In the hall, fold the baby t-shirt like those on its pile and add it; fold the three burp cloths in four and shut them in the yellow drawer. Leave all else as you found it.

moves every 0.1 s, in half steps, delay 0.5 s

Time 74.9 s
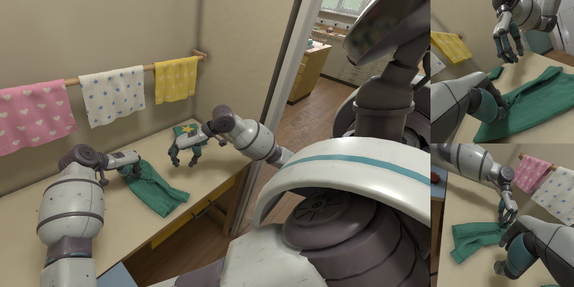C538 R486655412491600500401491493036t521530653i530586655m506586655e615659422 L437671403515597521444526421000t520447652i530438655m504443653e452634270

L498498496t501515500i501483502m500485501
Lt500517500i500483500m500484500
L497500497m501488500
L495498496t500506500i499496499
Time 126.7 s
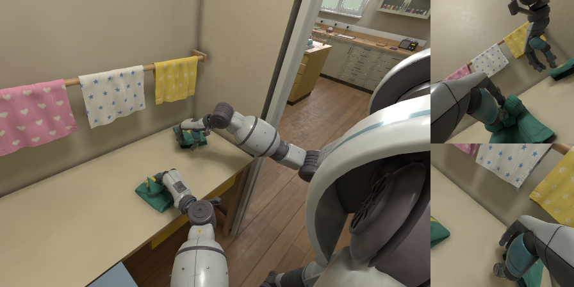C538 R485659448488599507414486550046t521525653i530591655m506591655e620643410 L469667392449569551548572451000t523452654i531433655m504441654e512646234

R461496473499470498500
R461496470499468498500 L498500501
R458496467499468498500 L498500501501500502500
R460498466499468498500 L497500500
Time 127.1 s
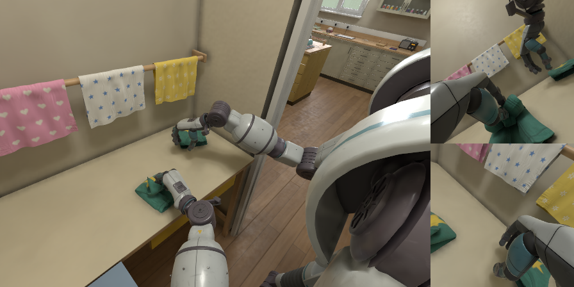C538 R480658445488599506409487539046t521525653i530591655m506591655e617641413 L469667392449569551548572451000t523452654i531433655m504441654e512646235

R461498465499466498500 L497502500
R464498465499466498500
R464500462499466498500 L498500501
R463504458500466497500 L498500501
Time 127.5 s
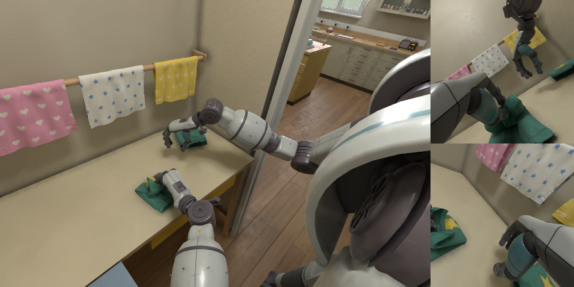C538 R472658439489599503402489518046t521525653i530591655m506591655e610637419 L468667392449569551548572451000t523452654i531433655m504441654e512646235

R462504456500466497500 L497500503503500500500
R459506453500466497500
R462510454499466498500 L498502501
R465510457499466498500 L498500501
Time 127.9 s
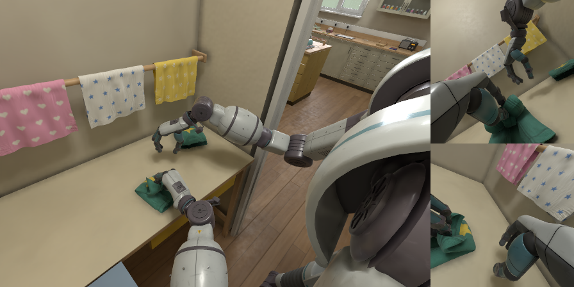C538 R464657432491600500401491493046t521525653i530591655m506591655e602632422 L468667392448568552548573451000t523452654i531433655m504441654e512646235

R469512461502464499500 L498500501
R475514469502464499500 L498500501501500502500
R482516473499468498500
R490516480500476497500 L498502501
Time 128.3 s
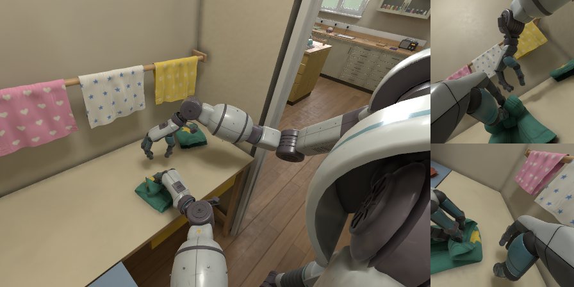C538 R456659422493600498405493468046t521525653i530591655m506591655e591629423 L468667393448568552548574452000t523452654i531433655m504441654e513646235

R495518483502484499500
R499520487502490499500 L498500501
R501520492502492499500
R502518493500492500500
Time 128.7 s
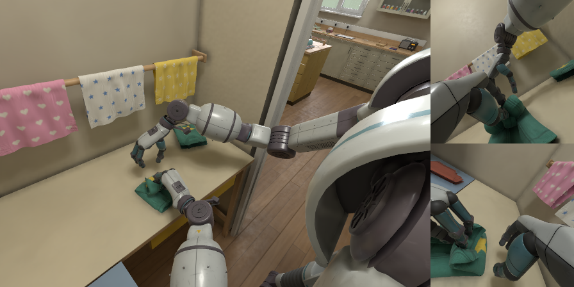C538 R450662414495600497417494445046t521525653i530591655m506591655e581625423 L467667393448567553548574453000t523452654i531433655m504441654e513646236

R503516495500494500500 L498500501
R503512495499496498500 L498500501501500502500
R502508496
R502504499502498499500
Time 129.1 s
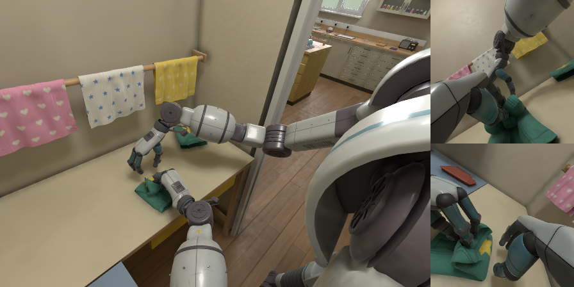C538 R449666411496600497424496436046t521525653i530591655m506591655e578624422 L467667393448567553548574453000t523452654i531433655m504441654e513646236

R500502500
hold
hold
hold
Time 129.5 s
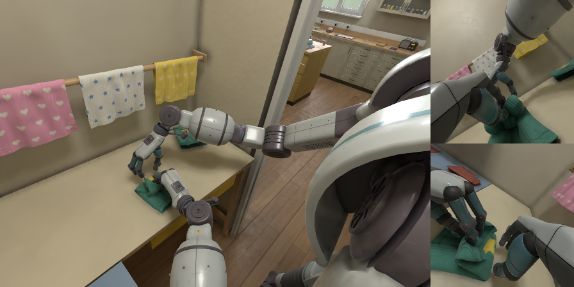C538 R449669410497600497426496432046t521525653i530591655m506591655e578625421 L467667394447567553547575453000t523452654i531433655m504441654e513647236

R500500500
hold
R499500498
hold
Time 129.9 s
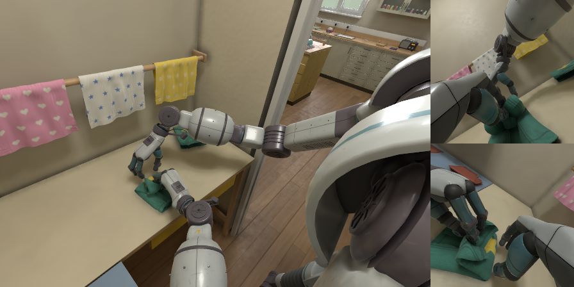C538 R449669410497600498427497432046t521525653i530591655m506591655e577625421 L467667393447567553547575453000t523452654i531433655m504441654e513647236

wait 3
R505502496
R508506491
R512508487
R515508484
R518506484498500501500
R520504483
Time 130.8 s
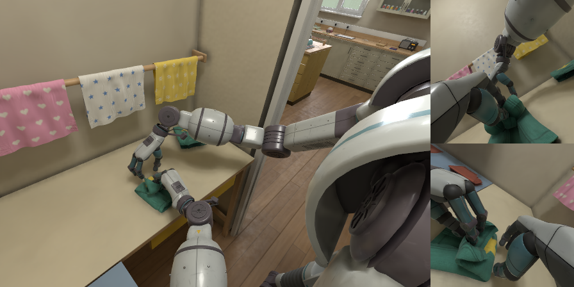C538 R449669409497600498427497432046t521525653i530591655m506591655e577625421 L467667393447567553547575453000t523452654i531433655m504441654e513647236

R521498484
R518498484
R515500487
R511500491
